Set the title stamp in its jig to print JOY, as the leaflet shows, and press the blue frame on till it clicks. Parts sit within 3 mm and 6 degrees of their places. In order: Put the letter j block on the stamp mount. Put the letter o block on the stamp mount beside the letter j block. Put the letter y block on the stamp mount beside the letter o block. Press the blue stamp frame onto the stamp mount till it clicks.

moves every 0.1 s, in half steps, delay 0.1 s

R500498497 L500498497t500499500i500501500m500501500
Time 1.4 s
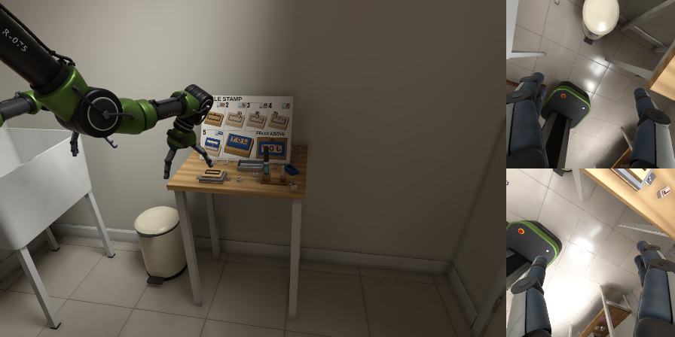C529 R444621480504599510591492542126t500425646i512574647m488574647e414548409 L344621528508599511598490516126t500575645i512426647m488426647e296559437

R496500492506506499500 L494494491503500500500t500491500i500509500m500509500
R492500484511516498500 L491488478504500498500t500488500i500512500m500512500
R485502469521532495500 L479478457508500496500t500489500i500511500m500511500
R478500456531546495500 L470468436512500494500t500489500i500511500m500511500
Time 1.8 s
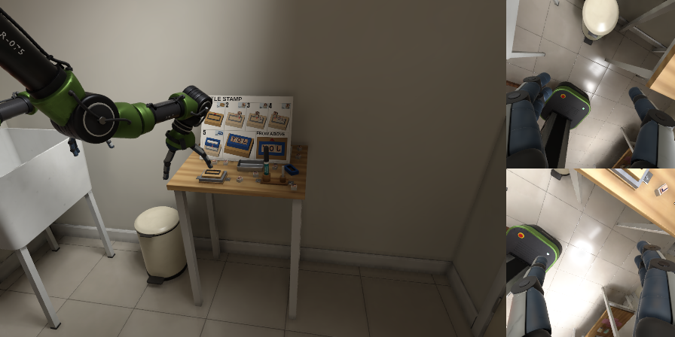C529 R443622479505599514593490536126t500425646i512574647m488574647e412550406 L343620526508599513598490516112t500565646i512436647m488436647e295560435

R477498451534548495500 L459456413518500493500t500489500i500511500m500511500
R480494456528540496500 L454448394520500493500t500489500i500511500m500511500
R486494472520526497500 L452446393519500494500t500489500i500511500m500511500
L457450404516500495500t500489500i500511500m500511500
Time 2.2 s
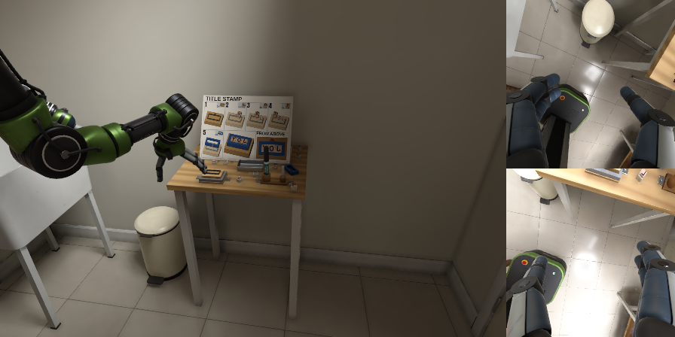C529 R440621471514595529598483507126t500425646i512574647m488574647e402559387 L335612511513596523598484514085t500552646i512449647m488449647e289562416

L467460426512500497500t500489500i500511500m500511500
R502502501 L477472446508500499500t500489500i500511500m500511500
L485482467506500499500t500489500i500512500m500512500
Lt500488500i500512500m500512500
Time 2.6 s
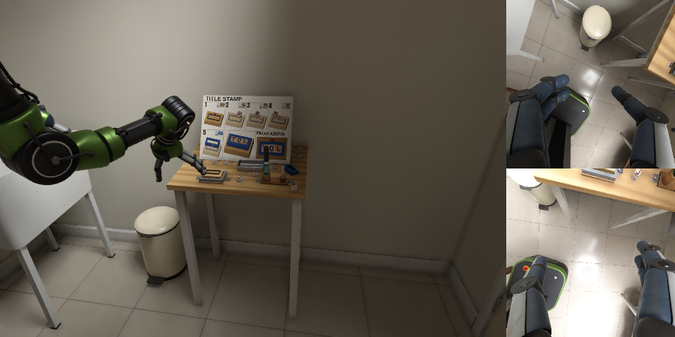C529 R440621471515594531598483504126t500425646i512574647m488574647e399560383 L330605499515594530597481513059t500538646i512463647m488463647e284560396

Lt500494499i500504499m500504499
R498498496 Lt500481495i500514497m500514497
Lt500495499i500504499m500504499
Lt500486496i500512498m500512498
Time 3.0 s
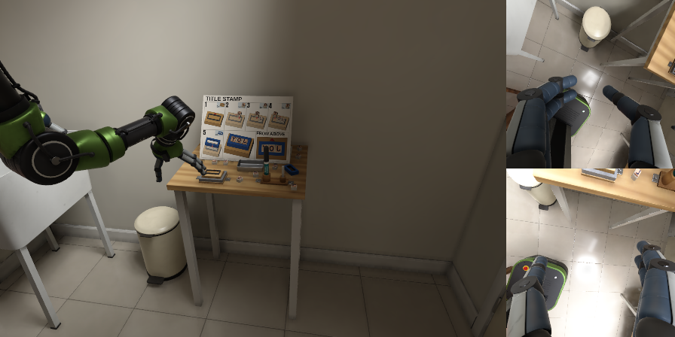C529 R440621471515594531598483504126t500425646i512574647m488574647e399560383 L329605497515594531597480513030t500523644i512475645m488475645e284559394

Lt500506502i500498501m500498501
hold
L498498496
Li500497501m500497501
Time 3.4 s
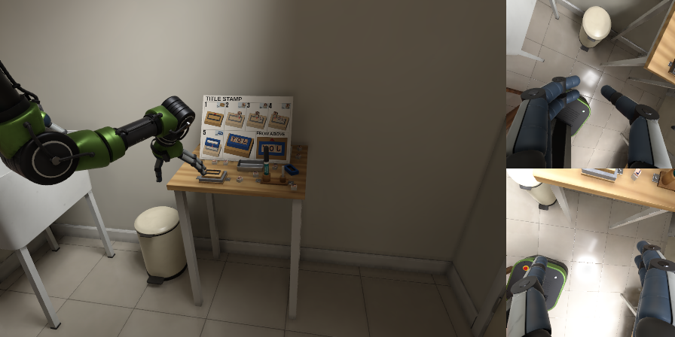C529 R440621471515594531598483504126t500425646i512574647m488574647e399560383 L329605497515594531597480513032t500525645i512476646m488476646e284559394

hold
L500500497
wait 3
B501498500
B503494500
